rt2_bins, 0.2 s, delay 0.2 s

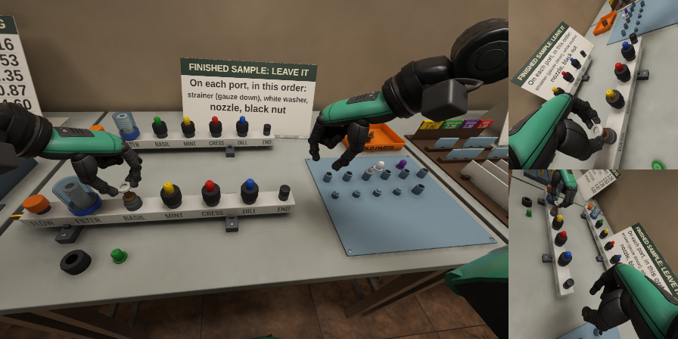R 368 -259 171, 0 0 -100, 82 57 0, 13, tips 15 27 124, 15 66 126, 7 43 74, -10 40 66, -22 39 59. L 465 117 113, -1 -1 -100, -54 84 -1, 18, tips 15 -29 124, 24 -63 125, 6 -62 125, -10 -40 59, -21 -40 53. Base. Head -19 36. Camera 150 -28 408, 67 -26 -69, -32 -95 5

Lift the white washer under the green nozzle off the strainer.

0 128 128 128 128 128 128 220 128 128 128 128 128 128 128 128 128 128 128 128 128 128 128 122 131 131 128 128 128 246 128 128 128 128 128 128 128 128 128 127 127 128 127 127 127 128 128 128 128 128
